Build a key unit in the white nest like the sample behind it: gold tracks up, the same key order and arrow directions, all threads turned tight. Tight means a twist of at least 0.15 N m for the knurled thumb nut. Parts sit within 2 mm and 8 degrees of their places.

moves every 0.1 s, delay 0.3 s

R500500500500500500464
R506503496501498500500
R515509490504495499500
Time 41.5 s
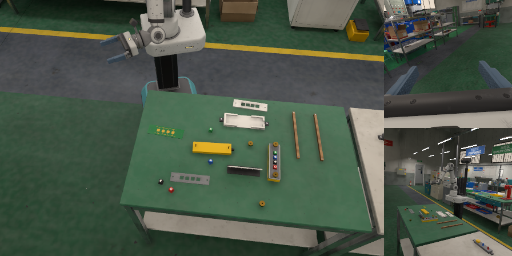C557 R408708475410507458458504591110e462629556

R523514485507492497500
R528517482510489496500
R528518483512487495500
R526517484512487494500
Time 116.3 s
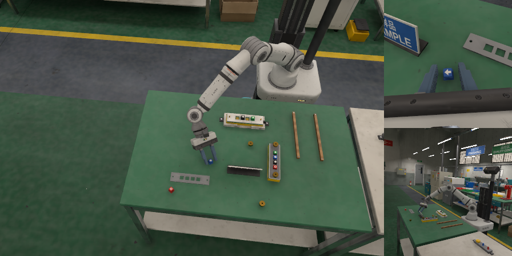C557 R523799395533567433410500456037e566711484

hold
hold
hold
hold
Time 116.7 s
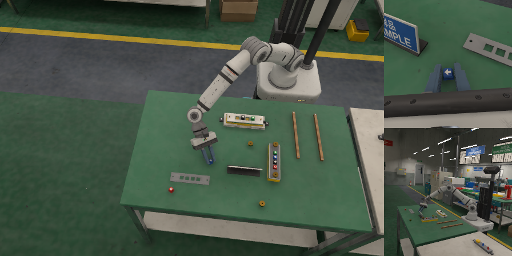C557 R523800395533567433410500456016e566711484

hold
R500490500
R500479500500501500500
R502472502500507500500
R503471505500514500500
R505476507501517499500
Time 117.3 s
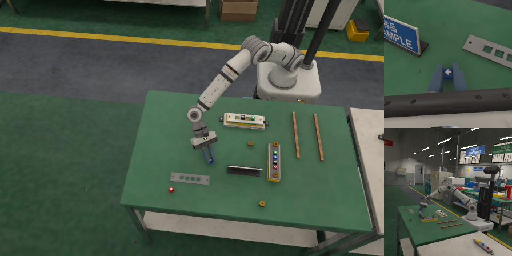C557 R523795395533567433410500456016e567709485

R507484509502518497500
R508491510503518496500
R509492512503518497500
R510494513503518497500
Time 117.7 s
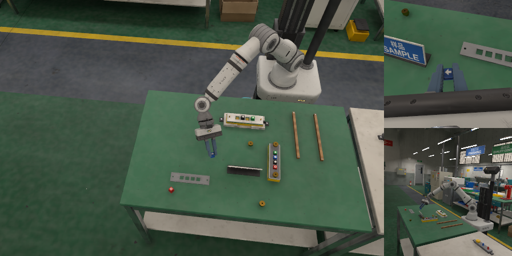C557 R525785398517567428402502478016e576696490

R511496514503518496500
R511498514503518496500
R511499515503518497500
R512500515502518497500
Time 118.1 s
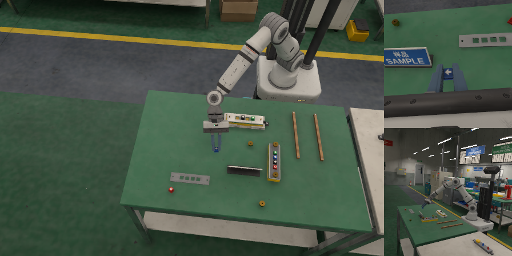C557 R529783403501570428400508506016e586687496

R512501515502518497500
R512501516502518497500
R512500516502518497500
R513500517502518498500
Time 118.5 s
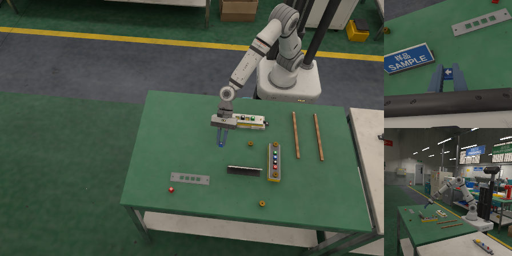C557 R534783410485572432406512533016e595681500

R513501517502518498500
R513501517502518499500
R513501517502519499500
R514501518502519499500
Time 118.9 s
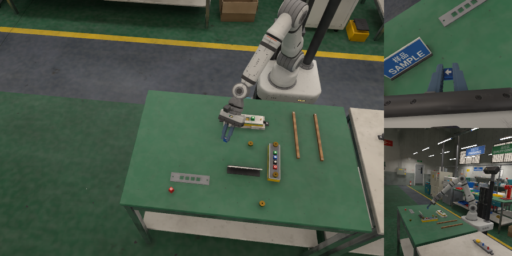C557 R539783417470575440419514557016e603676504

R515501519501518500500
R515501520501518500500
R515501520501519501500
R515501520501519501500
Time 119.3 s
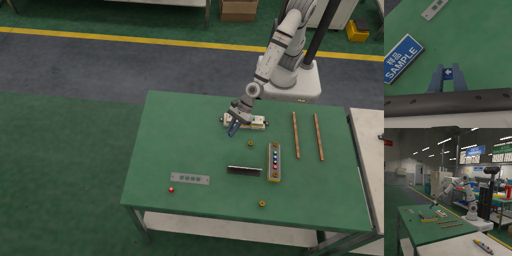C557 R545783425456576452438513578016e611673508

R515500520501518502500
R515500520501518503500
R516500520501518503500
R517500521501518503500
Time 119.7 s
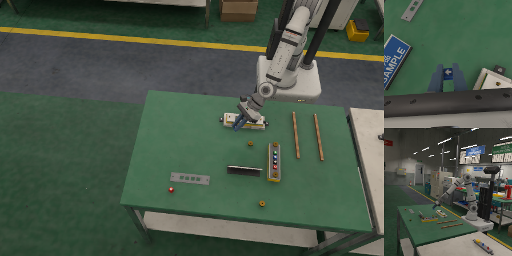C557 R552783433443575467462511592016e617672510

R517500522501518504500
R516500522502518505500
R517501522503517506500
R519506523505514505500
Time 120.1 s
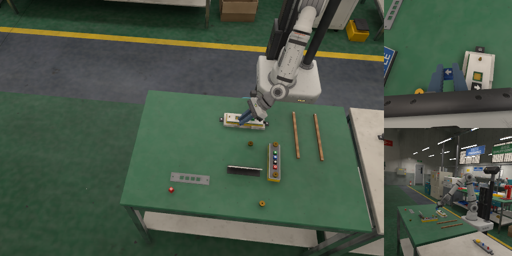C557 R559782442432572485488509599016e621671510

R519512522506510504500
R512516515505505502500
R505516506503502501500
R501510501
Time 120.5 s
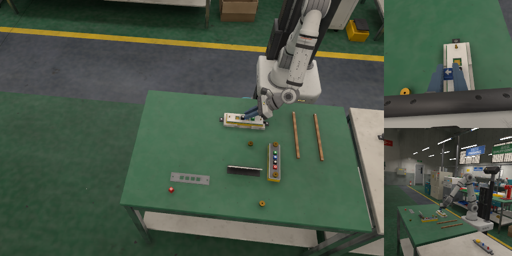C557 R567785452425566504508503600016e624672506

R500504500501500499500
hold
hold
R500500500500500501500
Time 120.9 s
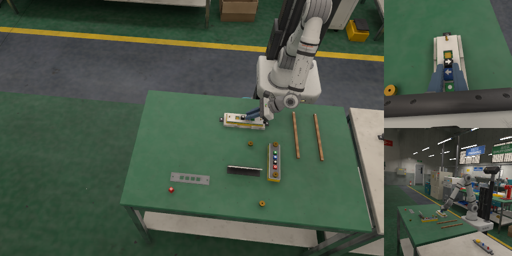C557 R568790454425566507510500600016e623674501

R500501501
R500503501
R499505500
R499506500
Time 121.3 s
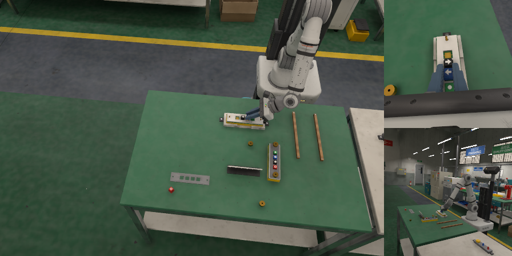C557 R568790454425565507510500600016e623674501

R500505500
R500503500
R500501500
hold
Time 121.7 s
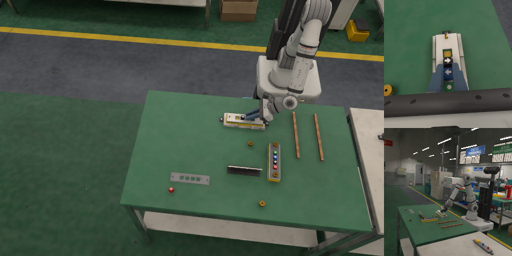C557 R568792454425565507510500600016e623675499

hold
R500501500500500500510
hold
hold
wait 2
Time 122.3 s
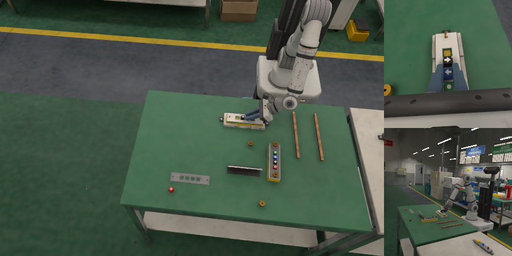C557 R568793454425565507510500600025e623675498

R500499500
hold
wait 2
R500492500
R497483497
